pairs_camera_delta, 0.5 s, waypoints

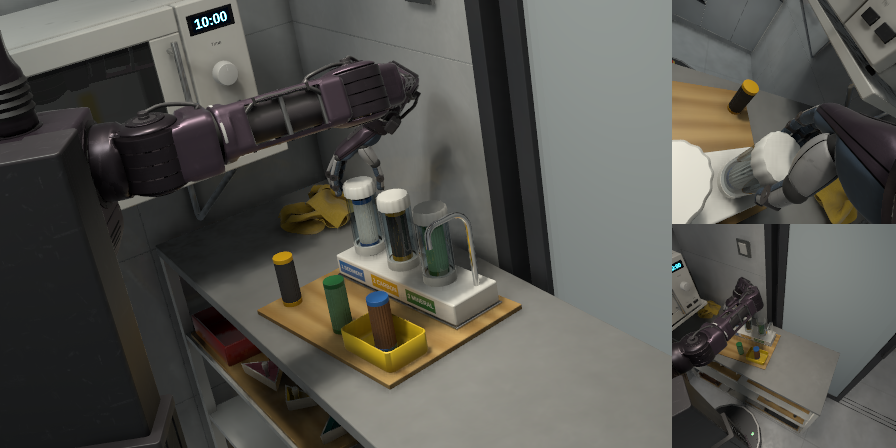R 41 -66 1745, 19 89 41, -97 11 21, 63, tips 12 2 104, 18 77 105, 3 77 105, -11 78 102, -23 78 91. Base. Camera 845, -18 -89 -41

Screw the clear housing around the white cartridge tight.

position x=+1 y=+0 z=+0 rotation rx=-2.0 ry=-7.6 rz=-3.5 grip=-1 thumb thumb_x=+0 thumb_y=+0 thumb_z=+0 index index_x=+0 index_y=+0 index_z=+0 middle middle_x=+0 middle_y=+0 middle_z=+0 ring ring_x=+0 ring_y=+0 ring_z=+0 little little_x=+0 little_y=+1 little_z=+0 | base forward=+0 left=+0 turn_left=+0.0
